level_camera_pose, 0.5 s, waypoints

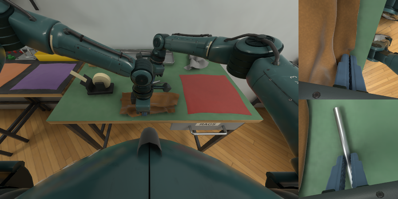R 3 389 451, -24 96 -10, -36 0 93, 11. L -21 392 256, 0 100 0, -1 0 -100, 1. Base. Head 0 50. Camera 1226, 0 77 64, 100 0 0
R501597363476596490464500593011 L495598314500600500499500400001 B500500500 E500500

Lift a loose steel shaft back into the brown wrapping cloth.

R502593363475596490464501593000 L495595314499600500499500400000 E501500
